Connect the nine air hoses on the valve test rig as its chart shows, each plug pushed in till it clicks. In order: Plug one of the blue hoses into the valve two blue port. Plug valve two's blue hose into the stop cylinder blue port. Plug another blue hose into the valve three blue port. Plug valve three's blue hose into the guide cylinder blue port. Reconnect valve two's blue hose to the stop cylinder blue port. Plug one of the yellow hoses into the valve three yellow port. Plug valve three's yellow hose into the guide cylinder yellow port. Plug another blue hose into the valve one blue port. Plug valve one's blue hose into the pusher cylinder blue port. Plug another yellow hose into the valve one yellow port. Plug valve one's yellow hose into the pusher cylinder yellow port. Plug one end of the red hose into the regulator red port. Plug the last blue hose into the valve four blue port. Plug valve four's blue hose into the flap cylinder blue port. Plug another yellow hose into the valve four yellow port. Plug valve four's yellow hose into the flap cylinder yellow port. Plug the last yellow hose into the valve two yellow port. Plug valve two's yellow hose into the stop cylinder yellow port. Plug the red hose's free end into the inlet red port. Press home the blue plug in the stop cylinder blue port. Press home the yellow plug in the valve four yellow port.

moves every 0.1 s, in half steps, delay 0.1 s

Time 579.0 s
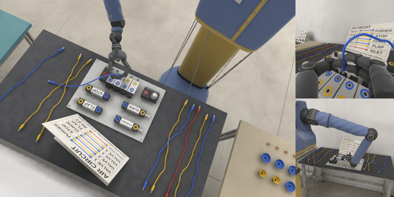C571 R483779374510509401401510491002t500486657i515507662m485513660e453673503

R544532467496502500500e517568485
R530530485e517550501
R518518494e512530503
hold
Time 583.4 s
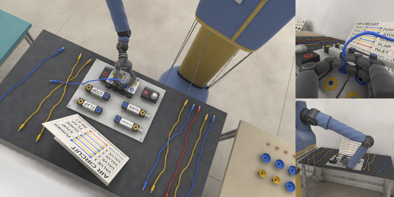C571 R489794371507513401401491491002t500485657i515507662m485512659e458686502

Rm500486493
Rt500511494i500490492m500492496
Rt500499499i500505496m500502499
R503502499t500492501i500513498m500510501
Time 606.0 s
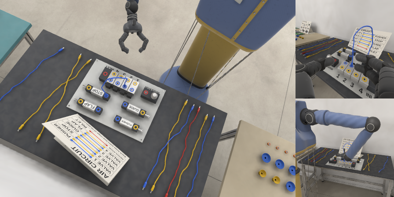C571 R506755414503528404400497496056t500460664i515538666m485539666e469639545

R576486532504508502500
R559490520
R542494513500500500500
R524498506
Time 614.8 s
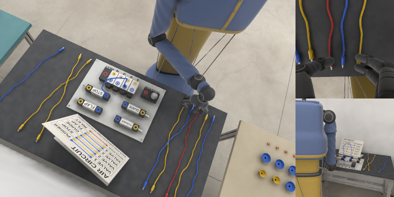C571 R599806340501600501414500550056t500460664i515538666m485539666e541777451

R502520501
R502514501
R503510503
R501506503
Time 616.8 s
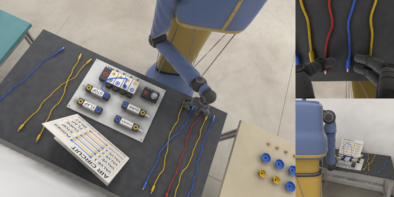C571 R602808339501600501413500550046t500465659i515533660m485534660e542777449

R492474508t500501500i500498500e503500503
R493476506t500502501e502500501
R496488505t500499502
R499498502t500501500i500497499m500497499
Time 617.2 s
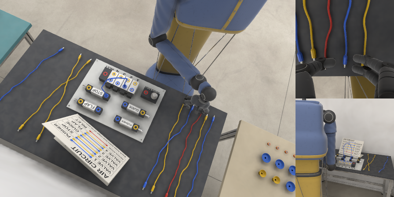C571 R600803340501600500413501550043t500466659i515531660m485531660e542777450

Rt500502499i500499500m500499500
R502500501t500503499
hold
Ri500501500
R501500503t500504500i500496500m500496500
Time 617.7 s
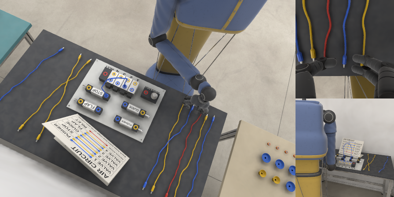C571 R600803340501600501413500550039t500468658i515530660m485530660e542777450

R502508501t500505500i500495500m500495500
R502518501t500505500
R502522501i500495500m500495500
R502522501t500503500i500497500
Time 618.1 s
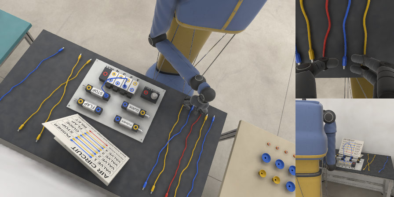C571 R600807340501600501413500550029t500473659i515525660m485525660e542777450

R502520501
R501520503t500500499
R501516503t500502498i500497499m500497499
R502510501t500500499i500499500m500499500
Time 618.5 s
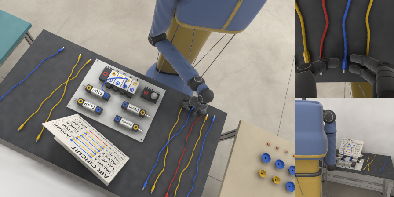C571 R600811340501600501413500550025t500475658i515522660m485522660e541777452

R502506501t500503499i500497499m500498499
R502504501t500501502i500501501m500502501
hold
Ri500502501
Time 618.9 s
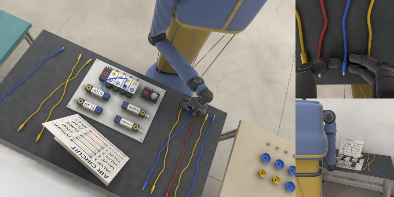C571 R600812340501600501413500550022t500477659i515521660m485522660e541776452

Rt500505500i500496500m500495500
Rm500495500
Rt500505500m500495500
Rt500503500i500496500m500495500
Rt500503500i500496500m500495500
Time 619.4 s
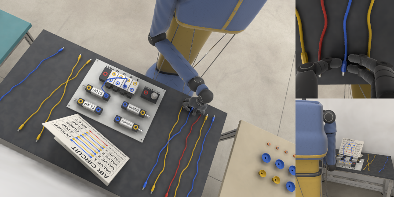C571 R600812340501600501413500550013t500482658i515517659m485517660e541776452

Rt500503500m500495500
Rt500498500i500496500m500501500
Ri500496500
Ri500495500
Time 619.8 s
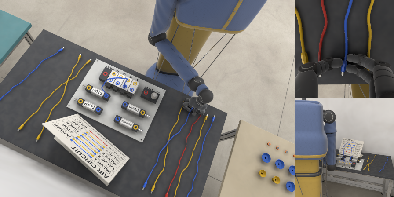C571 R600812340501600501413500550010t500482659i515514660m485515660e541776452

Ri500496500
Ri500496500
Ri500496500
Ri500495500
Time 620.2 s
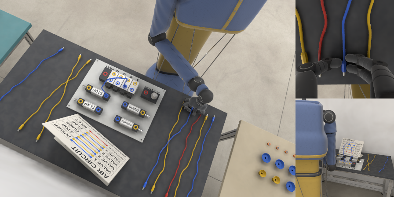C571 R600812340501600501413500550010t500481658i515510660m485516660e541776452

hold
Ri500495500
Rt500502500i500499500
Rt500505498i500498499m500498499
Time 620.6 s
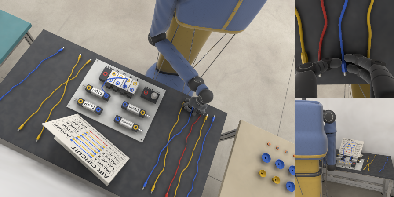C571 R600812340501600501413500550009t500480659i515506660m485516660e541776452

Rt500508497i500496497m500495498
Rt500509496i500494497m500493497
hold
Rt500508496i500494497
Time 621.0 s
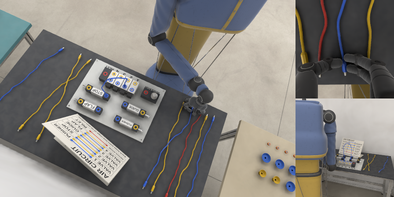C571 R600812340501600501413500550005t500483658i515506660m485515660e541776452

hold
hold
hold
R504494502
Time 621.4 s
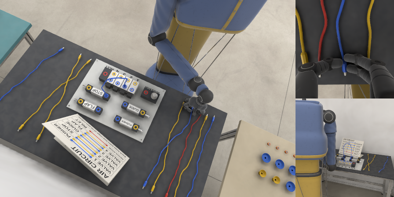C571 R600812340501600501413500550005t500483658i515506660m485515660e541776452

R504490502t500512494i500490495m500490496
R502482501t500514492i500488493m500487494
R500476504t500511494i500490494m500490495
R497464518t500507497i500493497m500492497
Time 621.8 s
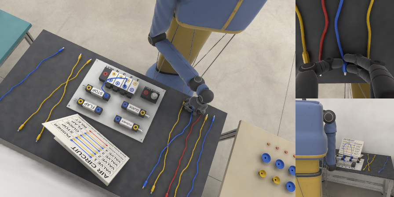C571 R600810340501600501413500550003t500485658i515506660m485515660e541777451

R489452537497500501500e485500524
R469446552484502496500t500509496i500492495m500491496e459494567
R450446561472502488500t500511494i500490493m500489495e431486612
R436452564464500487500t500513493i500488492m500488494e413474639
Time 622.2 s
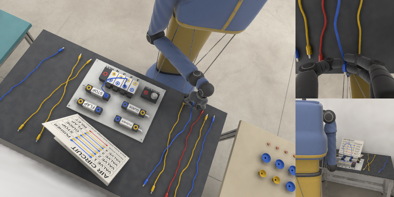C571 R595801347503600493414506550004t500484658i515507661m485515660e533775464

R428458563462500488500t500514492i500487491m500486493e403460648
R428464558461498490500t500515491i500486490m500485492e390446647
R431470551462498493500t500517490i500484490m500483492e384434636
R453478534473498497500t500516490e404444590
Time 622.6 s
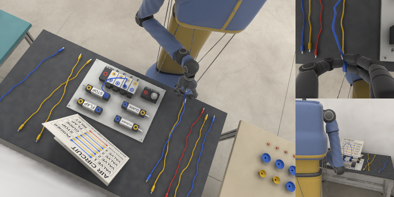C571 R580792359512594467415526545003t500486657i515506661m485515660e512765494

R474488520485500500500m500483491e428462543
R486496507491500501500t500516490e443476517
R489496506491498501500e447478512
R492494510492498499500e445474507
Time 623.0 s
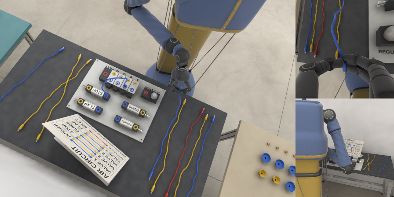C571 R574790362513589457415532541002t500486657i515505661m485515661e497759498

R497492512492498499500e423470487
R502492510492498499500e396464454
R496494509492498499500e374452427
R488498512494500500500e391452439
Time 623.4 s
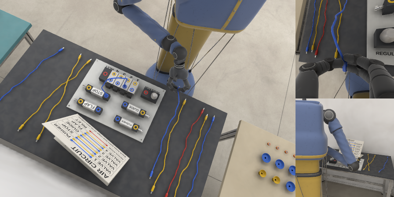C571 R572788364514587452414535538002t500486657i515505661m485515661e475751488

R489498517494500500500e433462474
R493494517494500500500e465474500
R479488524485498500500e463460536
R454484533474496500500
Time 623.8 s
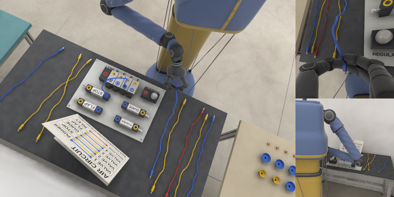C571 R568788366515584448415537536002t500486657i515505662m485516661e465745487

R435482542465496500500
R424484542460494503500
R422484541459494504500
R423484539459494504500
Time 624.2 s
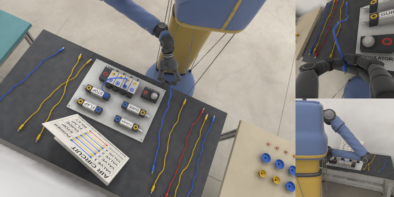C571 R554785373517570430413544523002t500486657i515506662m485516661e447721501

R425486540458494506500e426380527
R421488538458494508500
R418488535458496508500
R414490533458498508500
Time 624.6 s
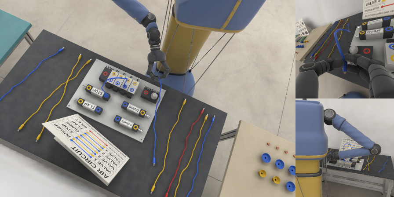C571 R537781380518549415410544506002t500487656i515506662m485516661e433699505

R412492533459498511500
R410494529460500513500
R407496526461502514500
R401496523463506517500
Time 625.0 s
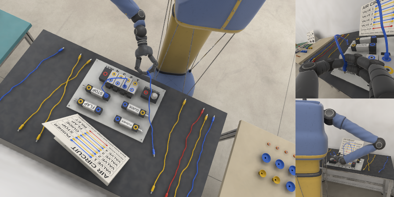C571 R518779387517525405407537493002t500486656i515506662m485515661e429689506

R395498517466508518500e503496512
R392502509475510522500e498494504
R390508493484508522500
R395514477493506517500
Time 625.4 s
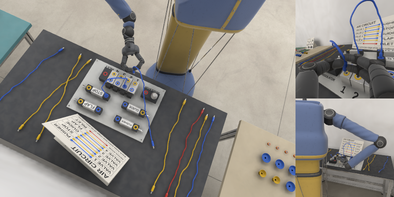C571 R496778390511507401403522490002t500486656i515506662m485515661e427686506

R409520459499506513500
R435522449
R461522444
R481518453
